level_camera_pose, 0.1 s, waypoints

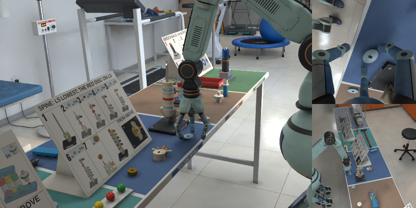R 109 566 1289, 1 100 0, -81 1 58, 71, tips 0 -44 146, 37 22 146, -38 22 147. Base. Camera 590, -2 32 95, 100 5 0
R527642572501600500419501558071t500500500i500500500m500500500 B500500500

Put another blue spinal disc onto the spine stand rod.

R527643572501600500420501560072 B501500500
